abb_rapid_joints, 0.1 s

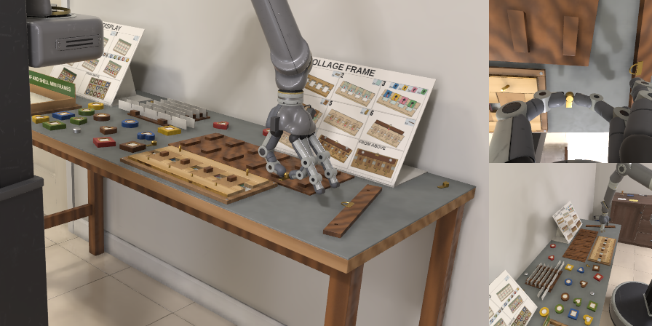R joints 27 61 -19 99 28 28 24, 458 -377 50, -1 -6 -100, -16 -98 6, 13, tips 0 -20 157, 30 110 168, 0 16 160, -30 110 168. Torso joints 923. Base. Camera -802 -980 539, 82 47 -32, 51 -86 6
MoveAbsJ [26.7,61.1,-19.0,98.7,28.3,27.6,23.8], vmax, fine, tool0;
g_MoveTo 12.6;
Set_thumb [0.0,-20.4,157.4];
Set_index [30.3,110.0,167.9];
Set_middle [0.0,15.6,159.7];
Set_ring [-30.3,110.3,167.9];
Set_torso [923.4];
Set_base [0.0,0.0,0.0];

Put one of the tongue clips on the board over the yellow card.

MoveAbsJ [28.6,55.8,-13.7,105.6,22.9,22.0,11.7], vmax, fine, tool0;
g_MoveTo 0.0;
Set_thumb [0.0,-18.0,156.5];
Set_index [30.3,106.2,170.4];
Set_middle [0.0,13.3,158.5];
Set_ring [-30.3,105.6,170.6];
